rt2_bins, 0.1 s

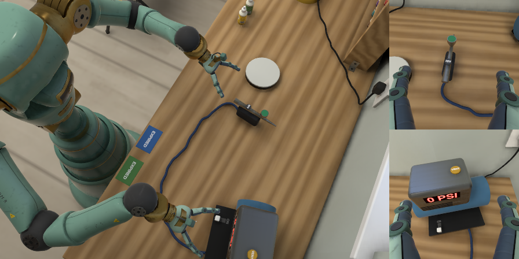R 567 -107 264, 85 9 -51, 10 -99 0, 83, tips 0 -50 97, 0 49 97. L 431 295 190, 81 -2 -59, -3 -100 0, 83, tips 0 50 97, 0 -49 97. Camera 561 -162 999, -17 32 -93, 88 48 0

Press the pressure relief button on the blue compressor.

1 128 128 128 128 128 128 0 128 128 128 128 128 128 128 128 128 128 128 128 0 128 128 128 128 128 128
